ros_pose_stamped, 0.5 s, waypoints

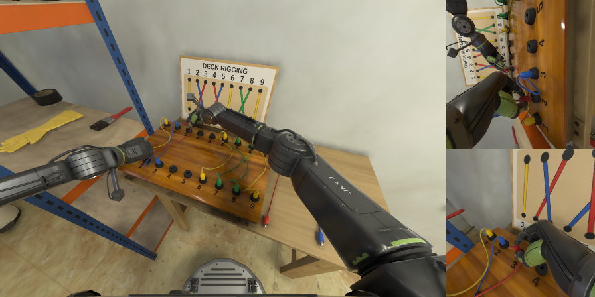R 683 167 94, 4 70 -72, 100 -6 -1, 1, tips 12 35 123, 24 57 124, 7 45 63, -10 43 56, -22 41 51. L 489 309 94, 60 41 -69, -53 84 3, 2, tips 16 -35 124, 18 -59 125, 7 -45 63, -10 -43 56, -22 -42 50. Base. Head 0 46. Camera 103 2 525, 70 0 -72, 0 -100 0
right_pose: {position: {x: 0.6827, y: 0.1669, z: 0.0945}, orientation: {x: -0.677, y: -0.633, z: -0.273, w: 0.260}}
right_gripper: {position: 0.0009}
right_thumb: {thumb_x: 0.0117, thumb_y: 0.0349, thumb_z: 0.1232}
right_index: {index_x: 0.0243, index_y: 0.0566, index_z: 0.1245}
right_middle: {middle_x: 0.0065, middle_y: 0.0450, middle_z: 0.0626}
right_ring: {ring_x: -0.0098, ring_y: 0.0427, ring_z: 0.0559}
right_little: {little_x: -0.0220, little_y: 0.0414, little_z: 0.0510}
left_pose: {position: {x: 0.4886, y: 0.3094, z: 0.0937}, orientation: {x: -0.250, y: 0.884, z: 0.124, w: 0.376}}
left_gripper: {position: 0.0021}
left_thumb: {thumb_x: 0.0158, thumb_y: -0.0348, thumb_z: 0.1235}
left_index: {index_x: 0.0182, index_y: -0.0589, index_z: 0.1248}
left_middle: {middle_x: 0.0066, middle_y: -0.0448, middle_z: 0.0628}
left_ring: {ring_x: -0.0099, ring_y: -0.0431, ring_z: 0.0560}
left_little: {little_x: -0.0219, little_y: -0.0419, little_z: 0.0504}
base: {forward: 0.0000, left: 0.0000, turn_left: 0.000}
head: {pan: -0.001, tilt: 0.800}

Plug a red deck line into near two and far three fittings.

right_pose: {position: {x: 0.6819, y: 0.1389, z: 0.1111}, orientation: {x: -0.687, y: -0.643, z: -0.248, w: 0.231}}
right_gripper: {position: 0.0000}
right_thumb: {thumb_x: 0.0213, thumb_y: 0.0437, thumb_z: 0.1216}
right_index: {index_x: 0.0176, index_y: 0.0483, index_z: 0.1213}
right_middle: {middle_x: 0.0065, middle_y: 0.0447, middle_z: 0.0632}
right_ring: {ring_x: -0.0100, ring_y: 0.0422, ring_z: 0.0562}
right_little: {little_x: -0.0213, little_y: 0.0406, little_z: 0.0517}
left_pose: {position: {x: 0.4882, y: 0.3109, z: 0.0915}, orientation: {x: -0.251, y: 0.884, z: 0.124, w: 0.374}}
left_gripper: {position: 0.0000}
left_thumb: {thumb_x: 0.0186, thumb_y: -0.0550, thumb_z: 0.1157}
left_index: {index_x: 0.0198, index_y: -0.0379, index_z: 0.1156}
left_middle: {middle_x: 0.0065, middle_y: -0.0441, middle_z: 0.0635}
left_ring: {ring_x: -0.0100, ring_y: -0.0432, ring_z: 0.0556}
left_little: {little_x: -0.0213, little_y: -0.0411, little_z: 0.0511}
base: {forward: 0.0001, left: 0.0001, turn_left: 0.000}
